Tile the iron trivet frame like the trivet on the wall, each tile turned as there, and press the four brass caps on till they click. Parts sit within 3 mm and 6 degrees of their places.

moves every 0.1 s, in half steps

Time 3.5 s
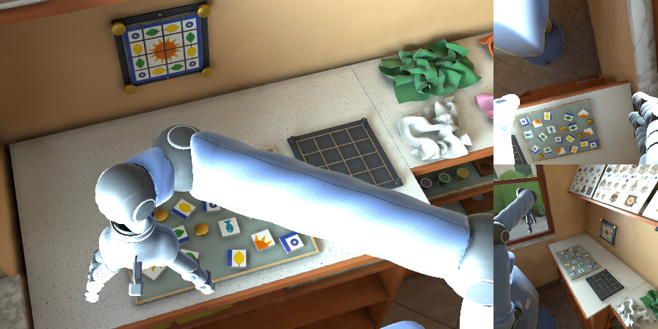C554 R466736363500600500400500500152t500408677i515590678m485590678e584690350

R502498498
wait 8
R502498502t500501500i500499500m500499500
R521498522t500509500i500491500m500491500
R545498545t500512500i500488500m500488500
R558498559t500511500i500489500m500489500
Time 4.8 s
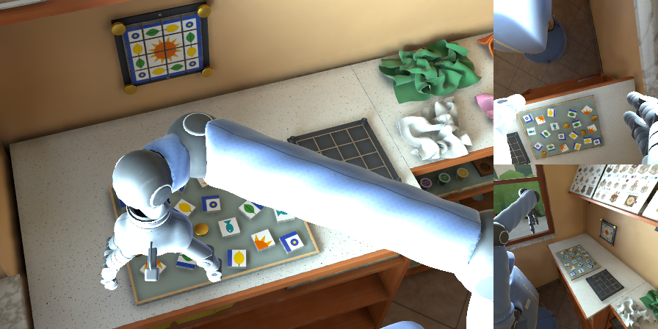C554 R473736370500600500400500500139t500418677i515580679m485580679e588688351

R556498557t500509499i500490499m500490499
R534498534t500507500i500489500m500489500
R510498508t500506500i500489500m500489500
Rt500506500i500489500m500489500
Rt500507500i500489500m500489500
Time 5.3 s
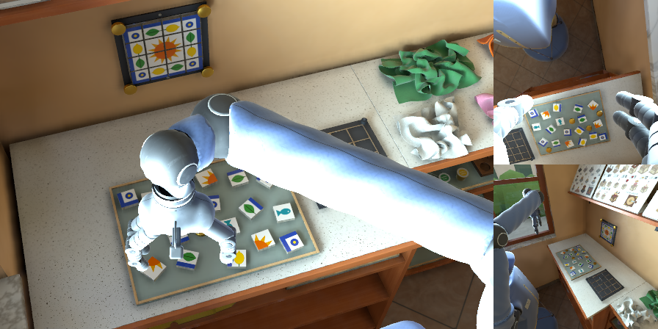C554 R479736376500600500400500500116t500428677i515566678m485566678e593687352

Rt500507500i500489500m500489500
Rt500508500i500489500m500489500
Rt500508500i500488500m500488500
R499496496t500509499i500488497m500488497
Rt500509500i500488492m500488492
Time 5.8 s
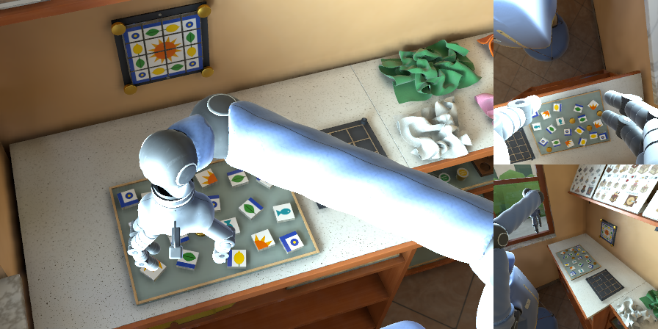C554 R479736376500600500400500500084t500441677i515547677m485547677e593687352

Rt500509500i500488486m500488486
Rt500509500i500488485m500488485
Rt500511494i500496492m500496492
Rt500512490i500497495m500497495
Rt500512486i500499498m500499498
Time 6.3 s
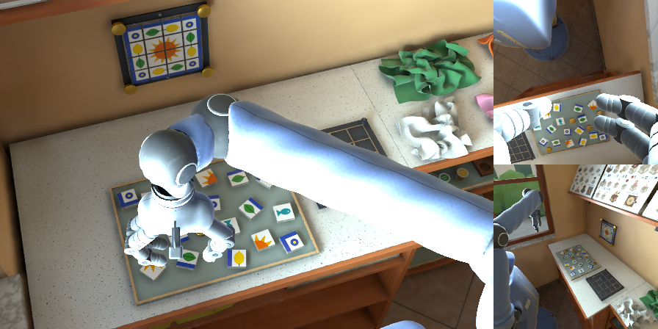C554 R479736376500600500400500500054t500457670i515534662m485534662e593687352

R502500498500502500500t500512490i500499499m500499499
R502500498500506500500t500512498i500494497m500494497
R500500500498512500500t500499499i500500499m500500499
R498500502496518501500t500499496
R501502506494526501500t500499497i500499500m500499500
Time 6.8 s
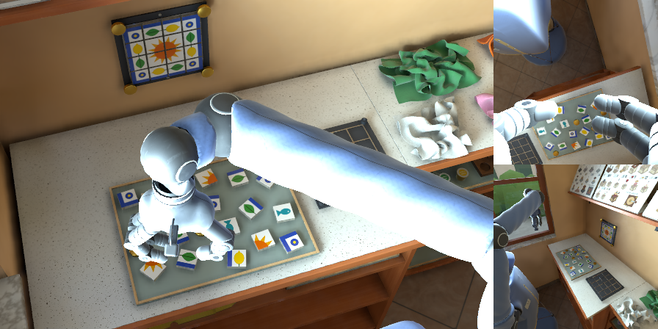C554 R479736377500600498401500512044t500465661i515532660m485532660e594687353

R501502506492532502500t500506497i500494498m500494498
R500504508490538502500t500499499i500500501m500500501
R499504513490544502500t500499498i500503501m500503501
R499504515490550500500t500497499
R500506516488556501500
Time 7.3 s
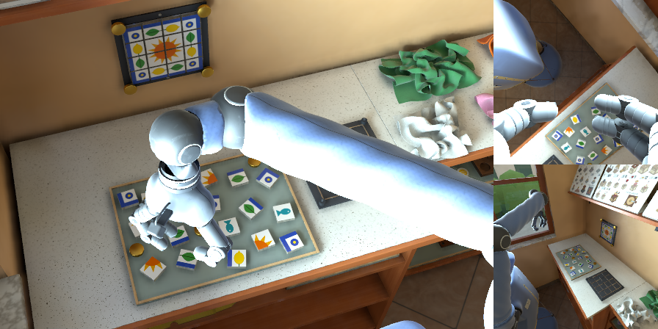C554 R479738381496599488415503552044t500466659i515533660m485533660e598687357

R499508523485560499500i500501500m500501500
R500510529485566499500
R501512533485570497500
R501512534485574497500
R501516543485578495500
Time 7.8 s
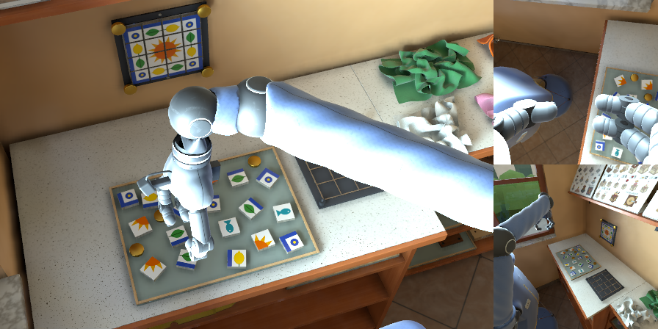C554 R479742390488597478466517593045t500465659i515533660m485533660e605687363

R504518548485580495500
R508522556484584493500
R513526559482586492500
R518528564481588490500e542504526
R523534569483590487500e542504524
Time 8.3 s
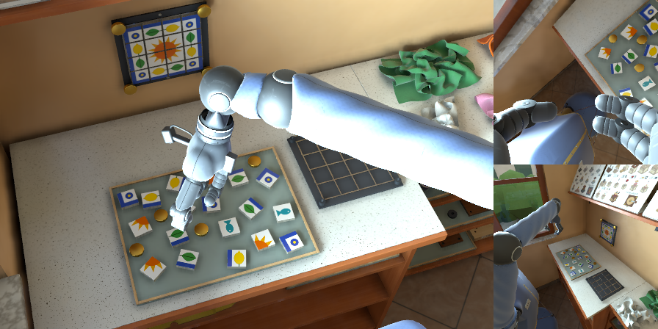C554 R482749407477594475547533582045t500465659i515533660m485533660e615689370

R528536570483590487500
R534540572485590487500
R541544575484592485500
R549548573484590485500
R555550572486588483500e533510521
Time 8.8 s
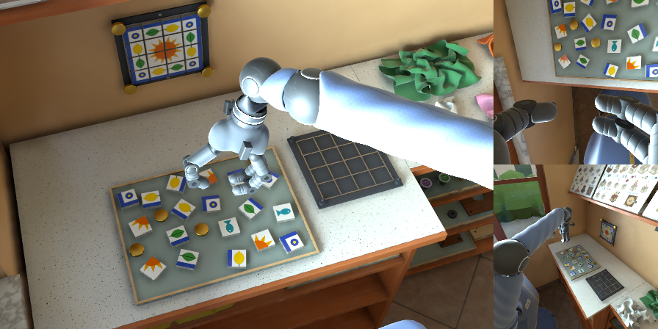C554 R494762428471594481595531509045t500465659i515533660m485533660e626691378

R560550567488586482500e529510522
R565550564488584482500
R571552560488582482500
R576550555490580482500e524508515
R576550549491576479500e520510516
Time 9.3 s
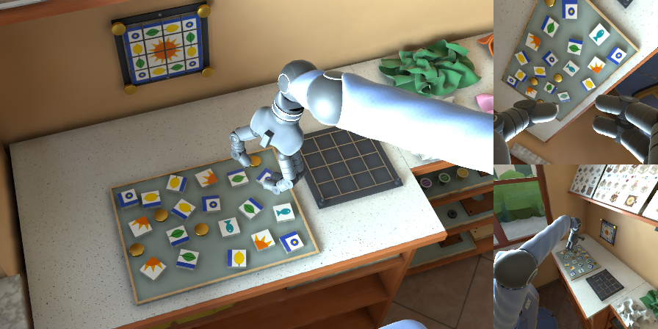C554 R514777446475596491574513434045t500465659i515533660m485533660e637695385

R577548543494572481500e518510515
R578544536496568480500e517508513
R578540530496562480500e515508511
R573536527498558482500e513508512
R568532522498552482500e510506510
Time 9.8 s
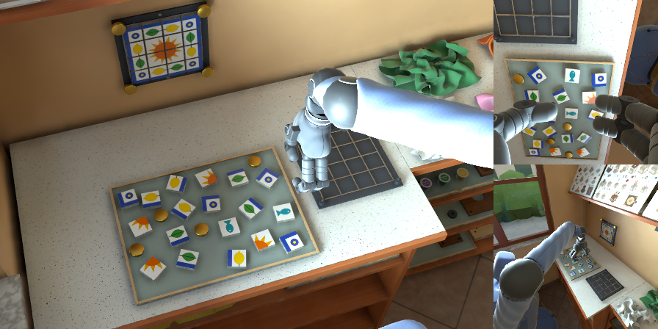C554 R536789456486599498522501403045t500465659i515533660m485533660e645698390

R563528517499546484500e508506508
R558524512499542486500e508506508
R551520507501536485500e506506507
R542516505501528487500
R534512505500522490500
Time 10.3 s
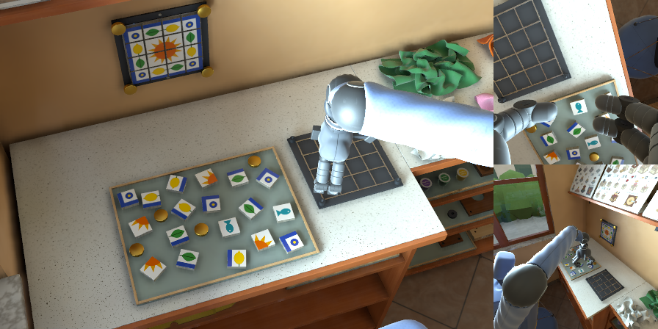C554 R552795459497600500487499401045t500465659i515533660m485533660e649700393

R525508503500518492500
R516506499501512494500
R508502498502506498500
hold
hold
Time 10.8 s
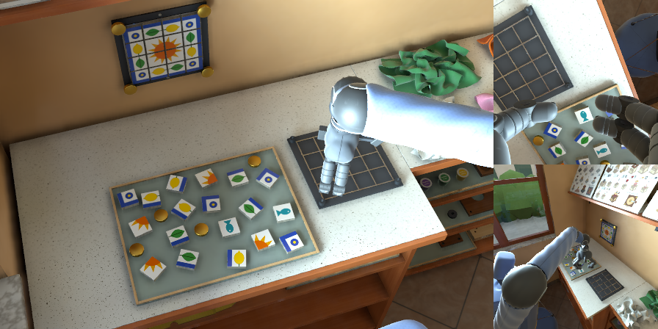C554 R556797459499600500479500402045t500465659i515533660m485533660e649700393

R497498497500500498500
hold
B500501502
B499506511
R498498498 B497514526
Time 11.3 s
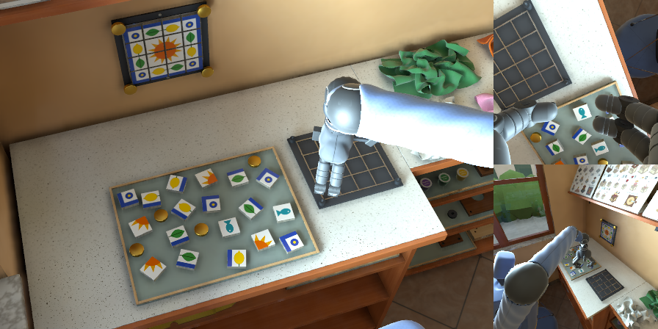C554 R550797459500600500481500402045t500465659i515533660m485533660e646700393

B496522542
B494528555
B493532561
B493533561
B494530556
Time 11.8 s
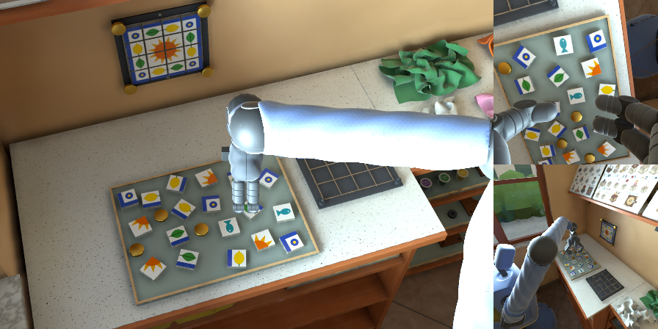C554 R501797446500600500503500400045t500465659i515533660m485533660e611700402

B496524546
B497516531
hold
hold
hold
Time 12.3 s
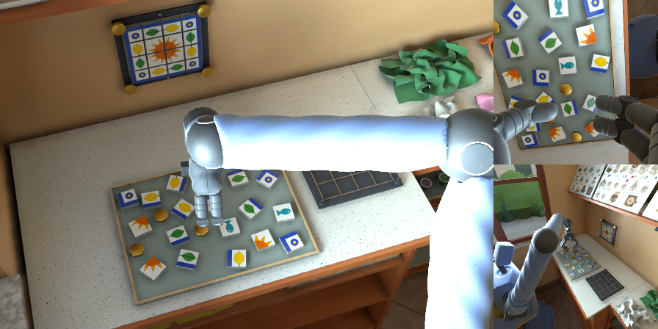C554 R486797440500600500510500401045t500465659i515533660m485533660e595700404

hold
hold
hold
hold
hold
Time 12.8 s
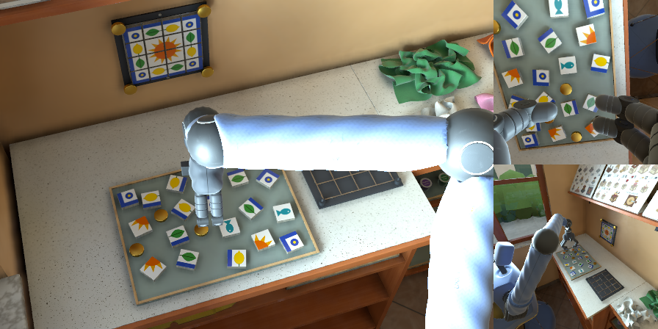C554 R485797440500600500510500401045t500465659i515533660m485533660e595700405

hold
hold
Re500498508
hold
Re501492512
R500500498e500490516
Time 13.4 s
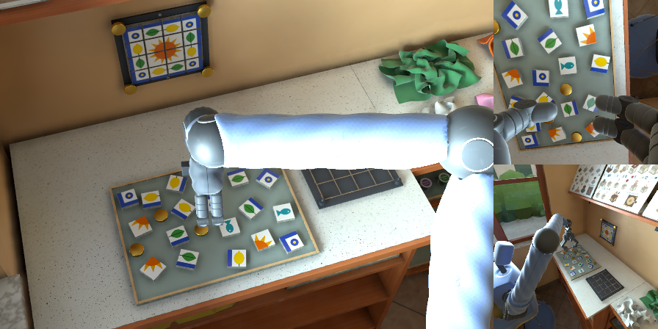C554 R486797440500600500510500401045t500465659i515533660m485533660e595699406

Re500488518
Re500490518
R497498497e500486518
Re500484520
Re501484522
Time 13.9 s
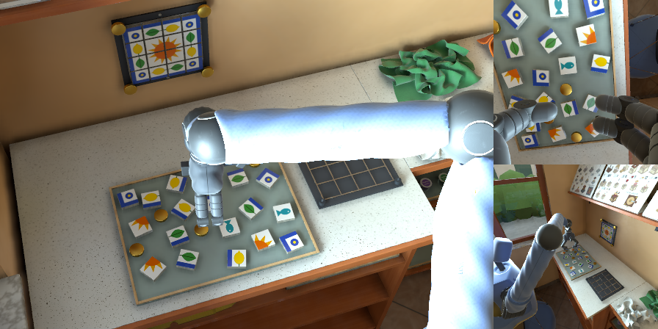C554 R485797440500600500510500401045t500465659i515533660m485533660e595694410

Re501482524
Re499480525
Re499480525
Re499480525
R500500498e497480525
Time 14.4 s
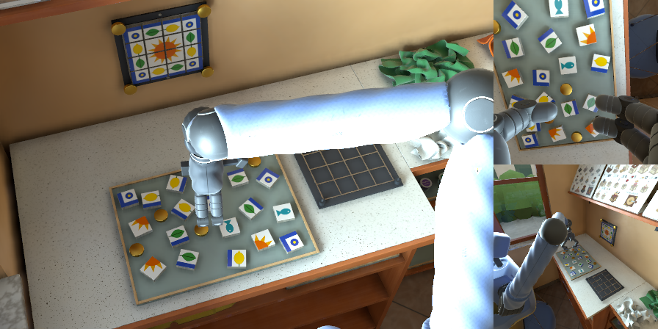C554 R485797440500600500510500401045t500465659i515533660m485533660e595688416

Re497480525
Re497480525
Re497480523
Re495480524
Re495480524
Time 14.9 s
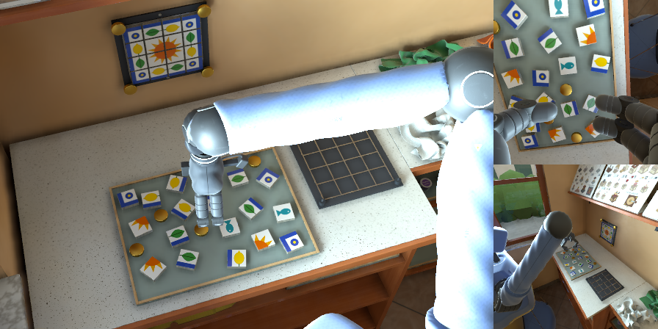C554 R486797440500600500510500401045t500465659i515533660m485533660e594682421

Re495480524
Re495480522
Re495480522
Re493482522
Re493482522
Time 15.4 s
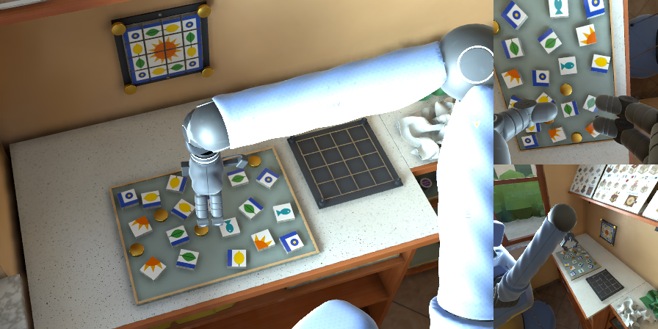C554 R486797440500600500510500401045t500465659i515533660m485533660e592675427

Re493480522
Re493480522
R497496497e492480520
R498496498e492482520
Re492482520
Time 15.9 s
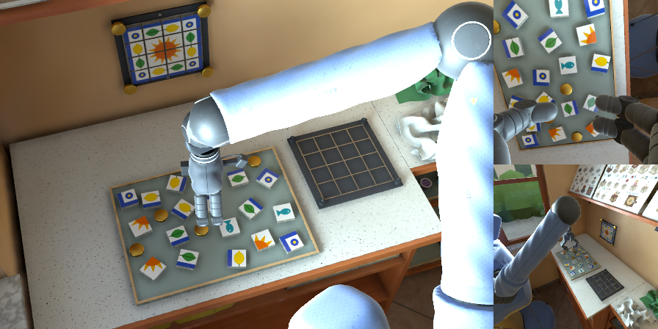C554 R485797440500600500510500401045t500465659i515533660m485533660e589669432

Re492482520
Re493486516
R499496496e495490513
Re495492513
Re496492511
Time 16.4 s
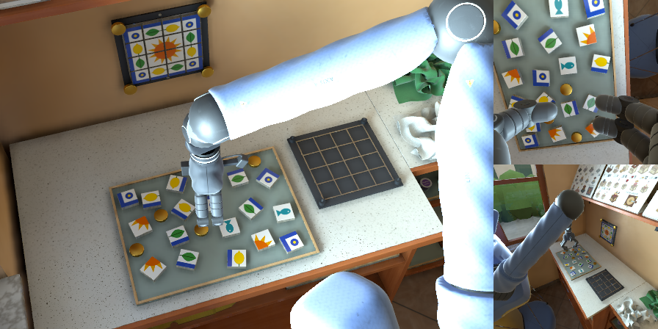C554 R486797440500600500510500401045t500465659i515533660m485533660e587664435

Re496494509
hold
Re497498507
hold
hold
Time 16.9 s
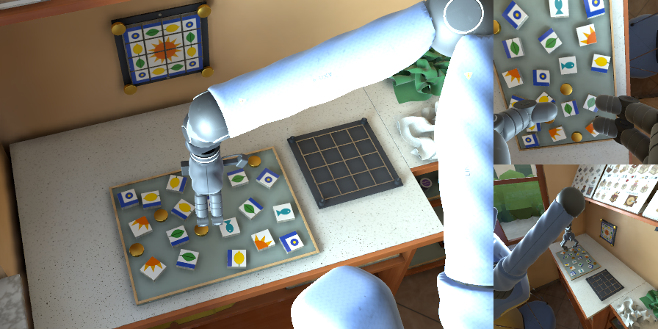C554 R485797440500600500510500401045t500465659i515533660m485533660e586663437

hold
hold
R498512511
R499530525
R499548543
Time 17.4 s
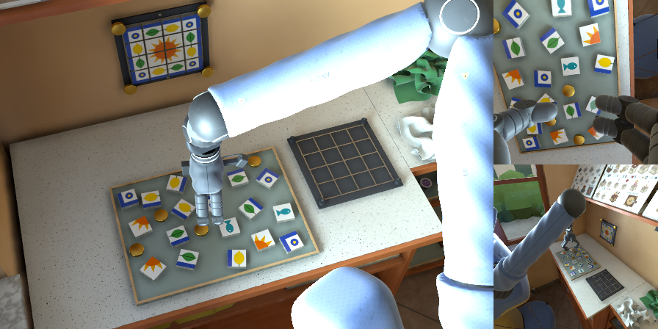C554 R486800443500600500510500401045t500465659i515533660m485533660e586665439

R499560553
R500568557e484544532
R500566555e484542530
R499556549e486542528
R499548541e489538523
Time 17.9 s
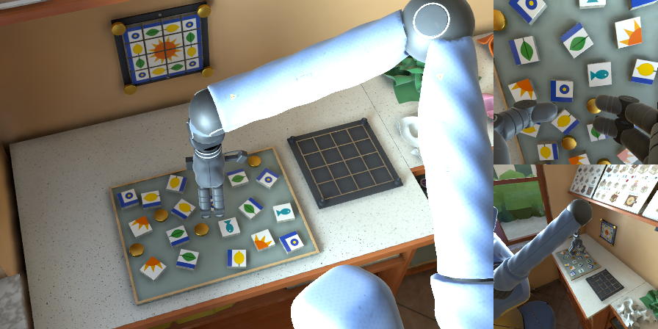C554 R486817457501600499510499401045t500465659i515533660m485533660e581677447

R499534531502498502500
R500522520
R500510508
R498504502
hold
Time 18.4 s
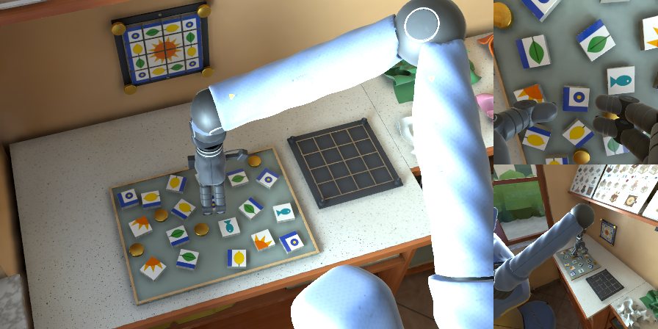C554 R486825464500600500511500401045t500465659i515533660m485533660e580681449

hold
hold
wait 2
R497496495
R495496495
hold
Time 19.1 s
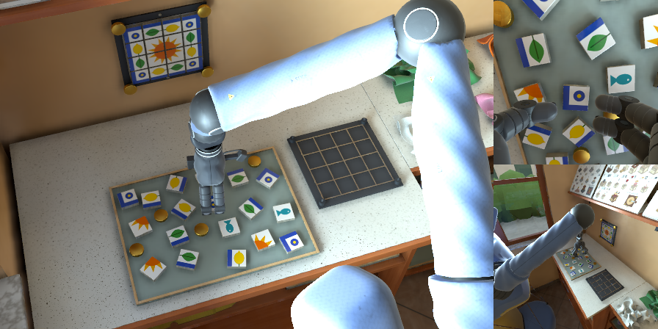C554 R485825464500600500511500401045t500465659i515533660m485533660e580681449

hold
R500498498
R500502498
R499524496
R501544496
R499544496
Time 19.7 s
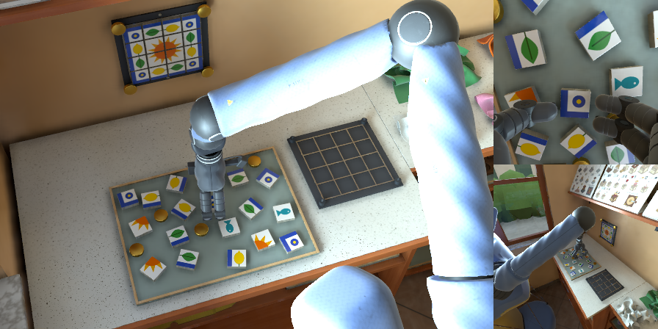C554 R486831463500600500511500401045t500465659i515533660m485533660e579685451

R500532498e488520511
R500518498
R499506496
R500502498500500500500
hold
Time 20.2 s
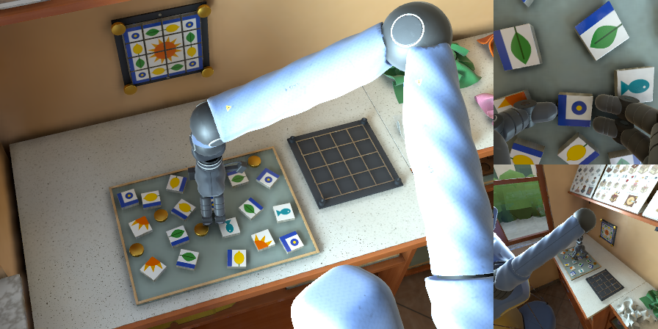C554 R485836463500600500511500401045t500466659i515533660m485533660e577687453

R500498498
hold
Rt500506500i500496500m500496500
Rt500507500i500495500m500495500
Ri500495500m500495500
Rt500501500i500495500m500495500
Rt500501499i500498499m500498499
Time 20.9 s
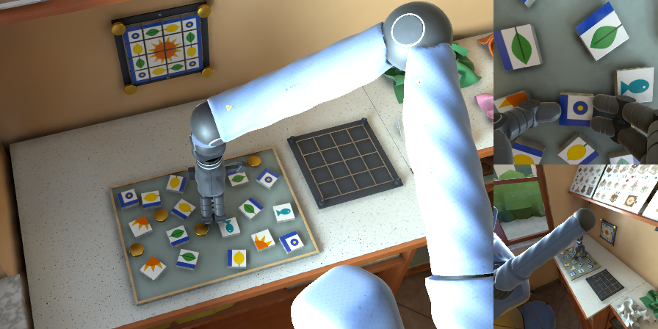C554 R485835463500600500511500401037t500470659i515530660m485530660e577687453

Rt500502498
R500498498
R500486498t500503499i500498499m500498499
R502474502
R517466511500498500500
R536466523500496500500t500503499i500497499m500497499e546500506
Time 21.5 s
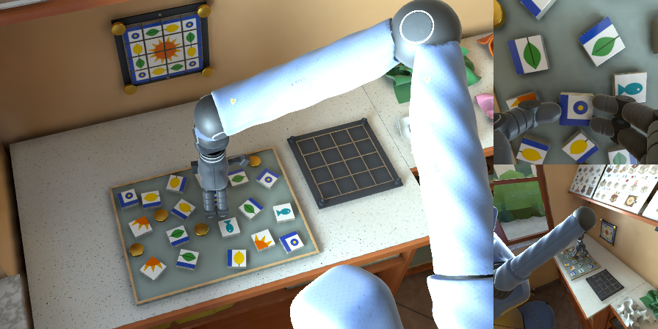C554 R488830465500600500512500401036t500470658i515529660m485529660e580685452

R558470541500494500500t500504499e571514515
R577476555500494498500i500496499m500496499e581514513
R583482560500494498500t500505498e588526518
R583486560500492500500t500506498i500495499m500495499e585526514
R585488559502492500500t500506497e585528512
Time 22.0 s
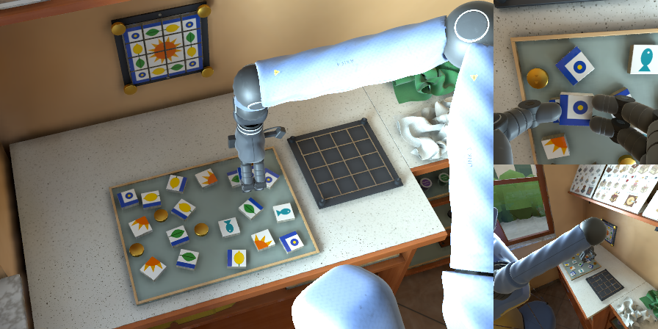C554 R510825481499600499519500402036t500471659i515529660m485529660e604689455

R585486559502494498500t500507497i500494498m500494498e582532511
R585490559500494498500e573528505
R583496560500494498500e573538507
R582500558502494498500e569538505
R582506558502494498500e555524500
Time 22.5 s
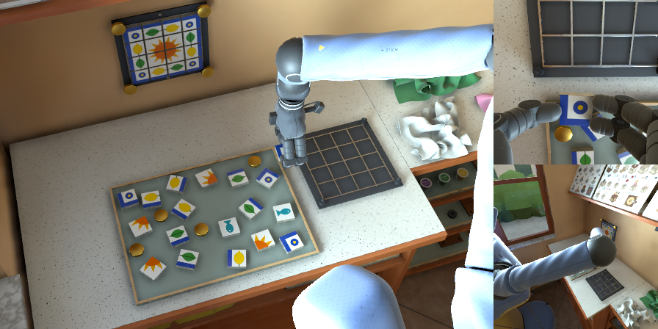C554 R534825498500600499525499403036t500471659i515529660m485529660e626697456

R573508552502492500500e542514497
R563510544502494500500e541526501
R546508531502496498500e534540507
R531508520502496498500e522534507
R514506509e509516504
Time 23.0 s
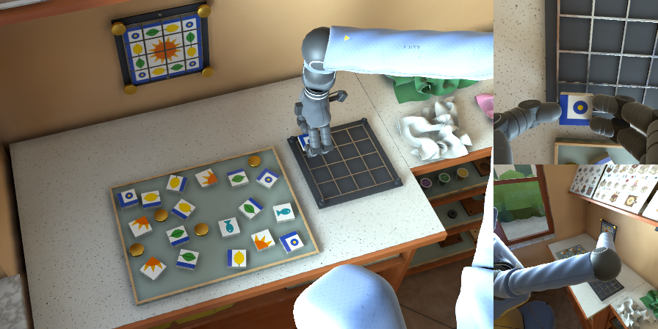C554 R548828508500600499530499405036t500471659i515529660m485529660e637704456

R505500503
hold
hold
R498500502
R499506504498500498500
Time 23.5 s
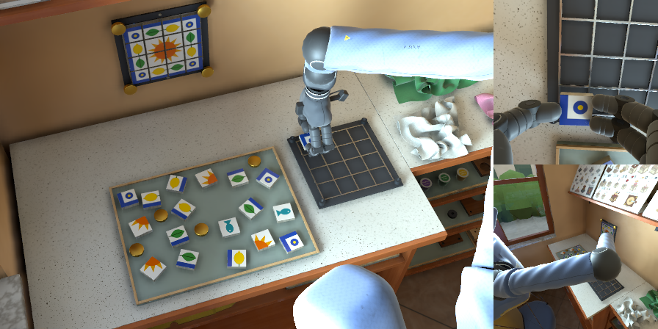C554 R549829509500600500530499405036t500471659i515529660m485529660e637704456

R499512504
R497516505498498498500
R498516500
R498514498
R500510498
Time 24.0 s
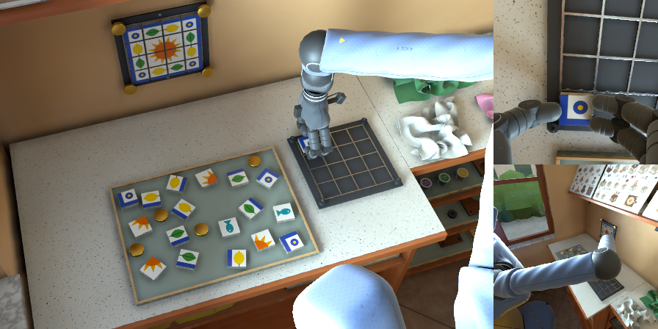C554 R548834510501600498531497405036t500471659i515529660m485529660e635707458

R500506498
R500502498
R499500496
hold
R500498498
hold
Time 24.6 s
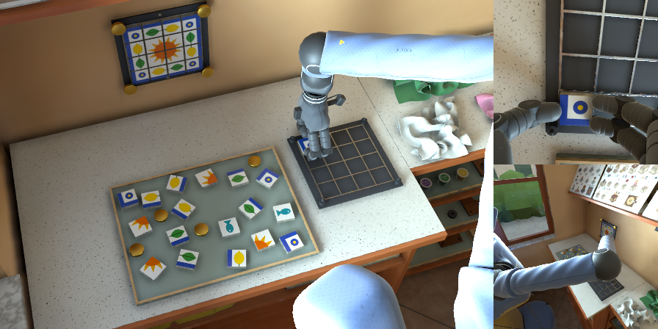C554 R548835510501600498531498405036t500471659i515529660m485529660e635708459

hold
Rt500506497i500495498m500495498
R500494498t500502499i500498499m500498499
R498488498t500499500i500501500m500501500
R495482495t500498500i500502500m500502500
R481472486t500496500i500504500m500504500
R462464476t500496500
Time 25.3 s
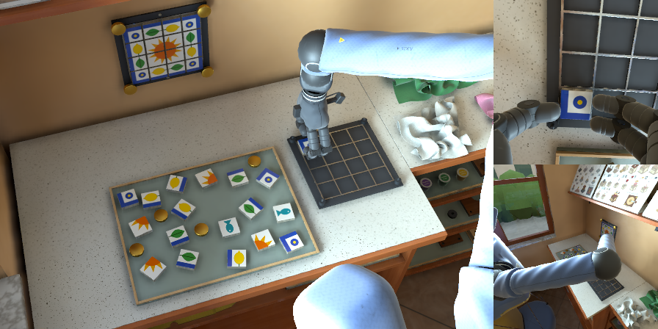C554 R547831509501600498531498405039t500469659i515530660m485530660e634706458

R437462463500498500500e464480502
R416466451t500498500e450480505
R408478444502498500500e442490508
R408492444502498502500e439496509
R410500446500498502500
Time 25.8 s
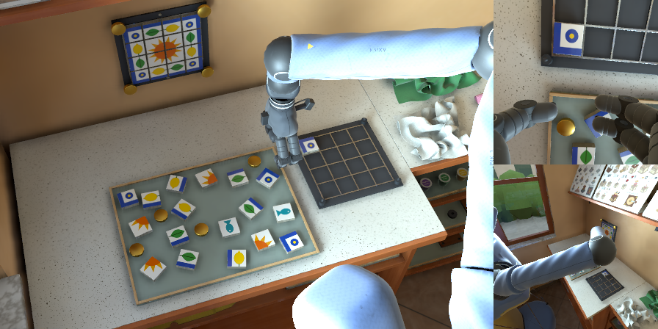C554 R527825498501600499532499405044t500466659i515533660m485533660e620701459

R413502447500498502500
R420506452500496502500
R431508458
R450510468
R467508479
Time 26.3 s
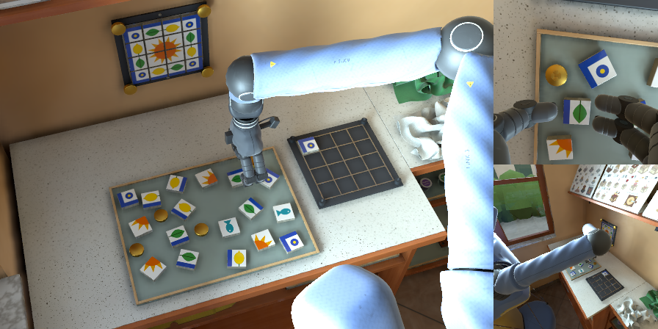C554 R505828485501600500534500406044t500466659i515533660m485533660e605703462

R481504488
R490502492
R495500495500498500500e494500499
hold
R500496498
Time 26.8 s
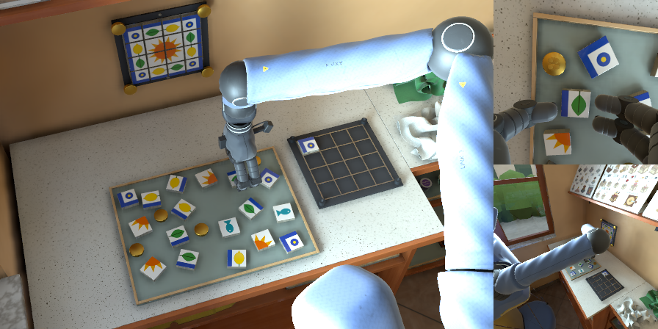C554 R502829483500600500535500406044t500466659i515533660m485533660e602703462

hold
hold
hold
R495512497
R493528495502502500500
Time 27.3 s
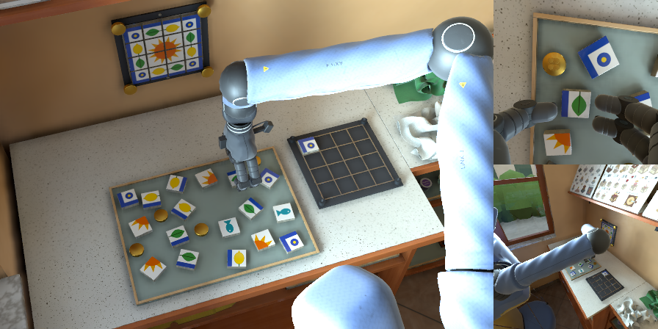C554 R502829484500600500535500406044t500466659i515533660m485533660e602704462

R495528495
R499520496
R500510498
R500504498
hold
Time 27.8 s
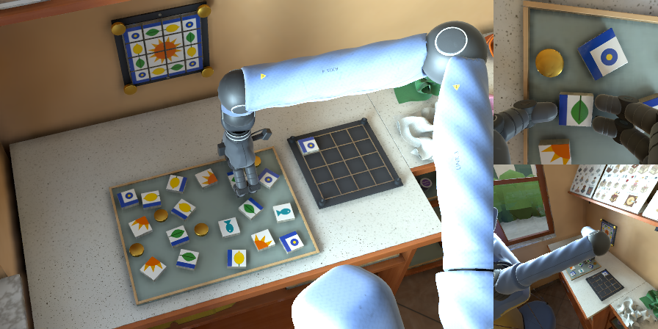C554 R502835483500600500534500406044t500466659i515533660m485533660e601707463

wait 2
Rt500507500i500495500m500495500
hold
Ri500495500m500495500
Rt500499500i500499500m500499500
Rt500502498i500498498m500497498
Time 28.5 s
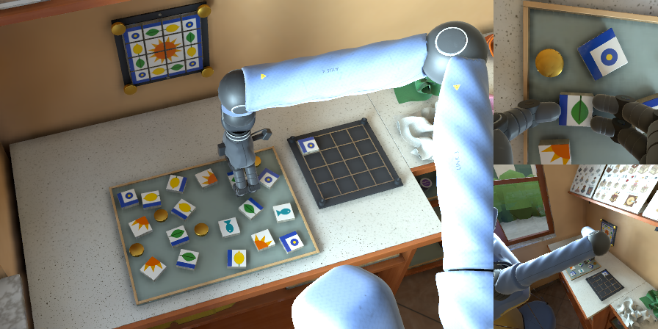C554 R502835483500600500534500406038t500469659i515530660m485530660e601707463

Ri500498499
R500492498t500504499m500497499
R500480498t500503499i500498500
R509470504
R527464512t500503499i500497499m500497499
R550468524t500504499e547482492
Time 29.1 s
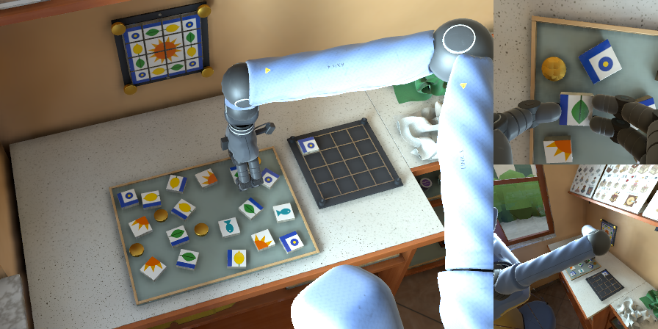C554 R505830485500600500534500406036t500470658i515529660m485529660e605705462

R574474537500502500500i500496499m500496499e565484490
R589478544t500505498
R594484547500502500500i500495499m500495499
R593488549t500506497i500495498m500495498
R590494548500502498500t500507497i500494498m500494498e563502488
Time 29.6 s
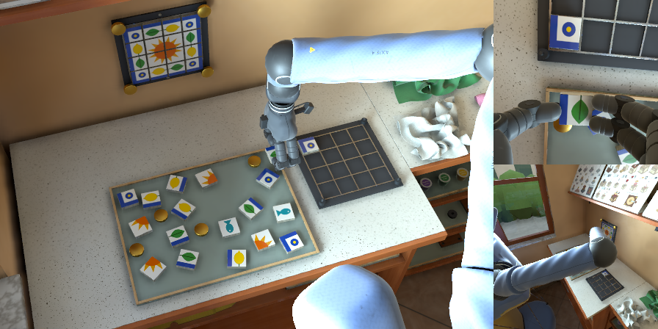C554 R529825497499600500533500406036t500470659i515529660m485529660e625702459

R590498546500502498500e559502487
R590502546e559510489
R585506543502502500500e553514490
R576510537502504498500
R559510528
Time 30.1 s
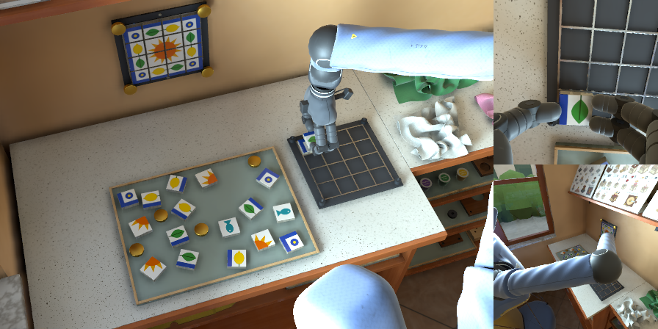C554 R551827509499600500531500405035t500470659i515529660m485529660e641704455

R539508520
R523506511
R511502504
R504500501
hold
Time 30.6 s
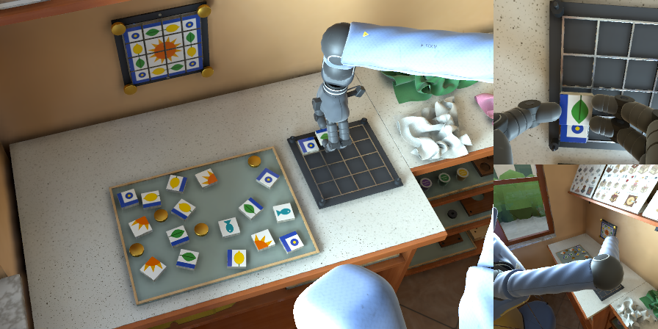C554 R560829513500600500531500405035t500470659i515529660m485529660e645706455

hold
hold
R498506498498500498500
R498514498495500497500
R498516498
